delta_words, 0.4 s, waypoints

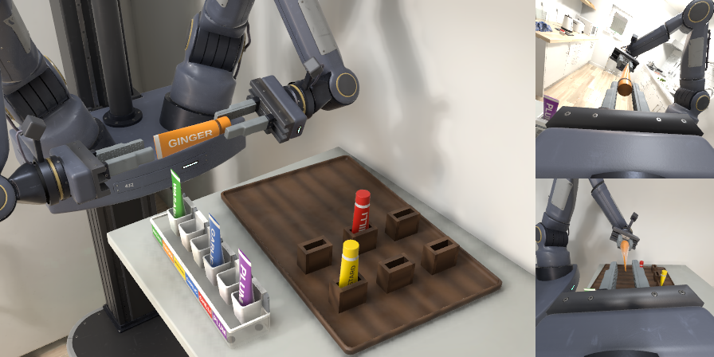R -200 487 815, 83 0 55, 55 -10 -83, 26. L -73 487 899, -83 0 -55, -51 -37 77, 25. Base. Camera 782, -1 55 83, 100 2 0

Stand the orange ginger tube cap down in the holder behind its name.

R right 39 down 2 away 25 tipright 1 L right 0 tipaway 0 close 3 B500500500
